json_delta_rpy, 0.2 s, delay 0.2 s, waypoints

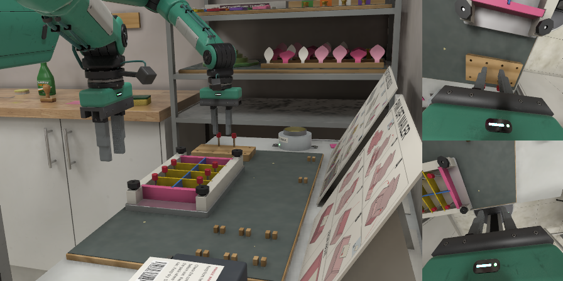R 360 -59 999, 0 0 -100, 0 -100 0, 40. L 419 447 921, 0 -1 -100, -100 0 0, 27. Base. Camera 800 -799 1231, -31 92 -25, 95 31 -4

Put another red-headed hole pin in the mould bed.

{"right": {"position": {"x": 0.4, "y": -0.5, "z": -0.1}, "rotation": {"roll": 0.0, "pitch": -0.1, "yaw": -0.2}}, "left": {"position": {"x": 16.4, "y": 59.9, "z": 0.0}, "rotation": {"roll": 0.1, "pitch": -0.1, "yaw": 0.1}}, "base": {"forward": 0.0, "left": -0.6, "turn_left": 0.0}}
